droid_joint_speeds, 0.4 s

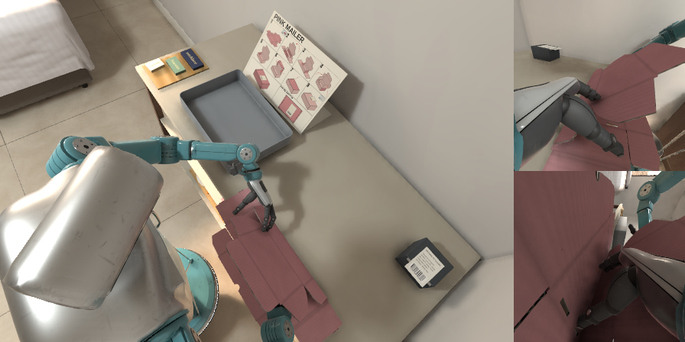R joints 10 74 -44 126 5 -8 -14, 420 -233 813, 78 3 -63, 2 100 7, 96, tips 13 -12 121, 21 103 125, 4 106 126. L joints 50 15 -47 83 93 -75 -4, 405 -44 874, -68 -35 -64, -45 89 -1, 96, tips 15 12 123, 21 -99 126, 5 -107 125. Torso joints 263. Base. Camera 200 -229 1767, 33 32 -89, 81 -57 9

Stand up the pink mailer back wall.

[-0.01, 0.00, 0.01, 0.00, 0.00, 0.00, 0.00, 0.09, -0.004, 0.002, -0.001, 0.000, 0.000, 0.000, 0.000, 0.000, 0.000, 0.01, -0.02, 0.24, -0.15, 0.21, 0.11, 0.30, 0.00, 0.000, 0.000, 0.000, 0.002, -0.002, -0.001, 0.003, -0.001, 0.000, 0.000, 0.000, 0.000, 0.000]
